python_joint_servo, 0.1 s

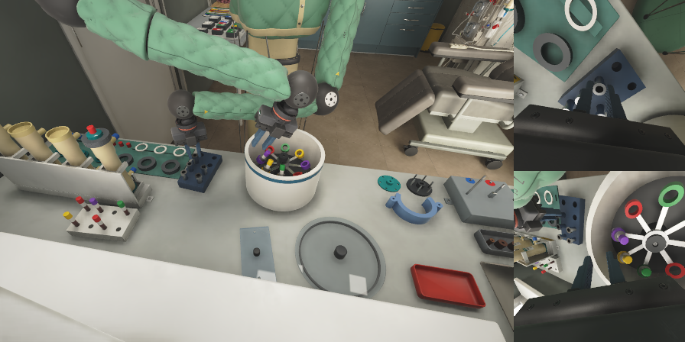R joints 81 32 -112 114 -103 96 -95, 582 -135 967, -13 -44 -89, -4 90 -44, 26. L joints 32 -9 -77 85 29 -101 96, 462 -367 834, 0 0 -100, -26 97 0, 23. Torso joints 882. Base. Camera 1141 -198 1429, -69 7 -72, 9 100 1
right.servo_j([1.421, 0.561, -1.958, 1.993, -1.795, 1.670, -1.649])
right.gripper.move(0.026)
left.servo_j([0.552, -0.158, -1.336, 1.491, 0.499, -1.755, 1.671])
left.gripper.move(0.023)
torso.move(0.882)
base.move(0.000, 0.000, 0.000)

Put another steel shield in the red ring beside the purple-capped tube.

right.servo_j([1.439, 0.677, -1.955, 2.017, -1.830, 1.626, -1.686])
left.servo_j([0.558, -0.160, -1.324, 1.519, 0.505, -1.788, 1.677])
left.gripper.move(0.000)
